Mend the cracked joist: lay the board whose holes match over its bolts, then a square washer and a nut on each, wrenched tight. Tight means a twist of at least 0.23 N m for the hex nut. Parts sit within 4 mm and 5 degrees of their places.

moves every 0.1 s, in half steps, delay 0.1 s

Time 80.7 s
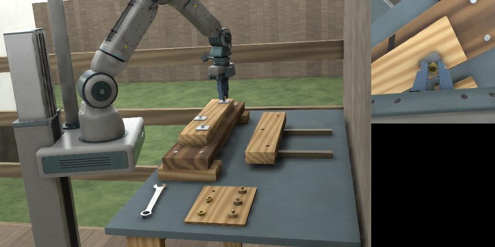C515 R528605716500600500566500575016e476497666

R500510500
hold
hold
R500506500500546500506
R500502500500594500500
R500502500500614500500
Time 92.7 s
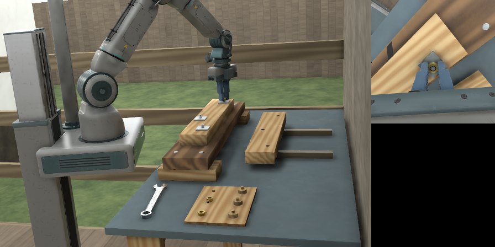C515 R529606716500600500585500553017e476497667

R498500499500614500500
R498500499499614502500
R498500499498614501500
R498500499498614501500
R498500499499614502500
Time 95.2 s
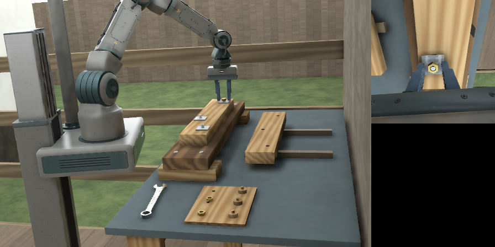C515 R529606716500600500401500517030e456501695

R500500500500394500500
R500498500502386501500
R500500500502386501500
R501500498502386501500
R498500499500386500500
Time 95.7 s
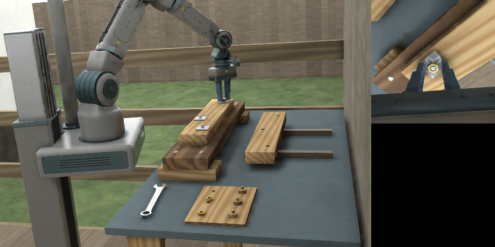C515 R529606716500600500431500428030e461498688

R500498500500386500500e515494477
R500498500502386501500
R500500500502386501500
R501500498500388500500
R500500500500388500500
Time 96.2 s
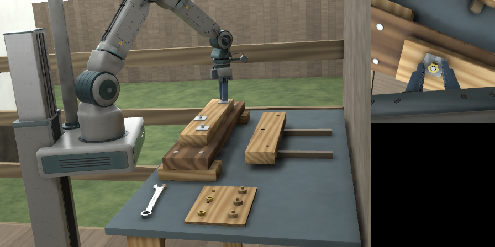C515 R529606715500600500528500404030e466497680

R500500500502386501500
R500500500502386501500
R500500500502386501500
R500500500500386500500
R500500500501386498500e512502479
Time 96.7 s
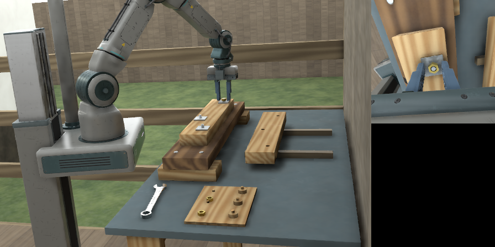C515 R529606716500600500597500476030e472496673

R498500499502386499500
R498500499502386501500
R501500498500390500500
R500500500500424500500
R500498500500468500484
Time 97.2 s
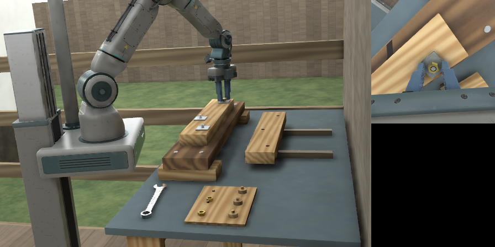C515 R529607715500600500571500570030e476497666

hold
R500500500
hold
R500500500500504500500
R500500500500538500496
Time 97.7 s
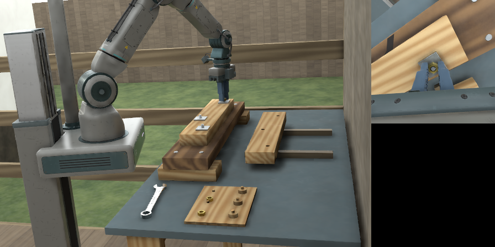C515 R529606716500600500567500574017e477498665

R500500500500582500500
R500500500500608500500
R500500500500614500500
R498500499500614500500
R498500499498614501500e478498533
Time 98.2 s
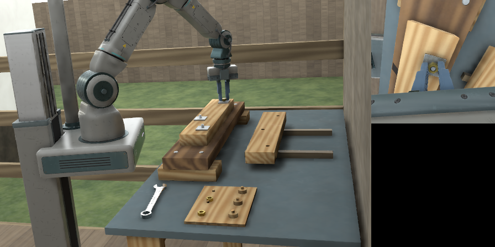C515 R529606716500600500600500503017e474497670

R498500499498614501500
R498500499498614501500
R498500499500614500500
R498500499500614500500
R498500499499612502500
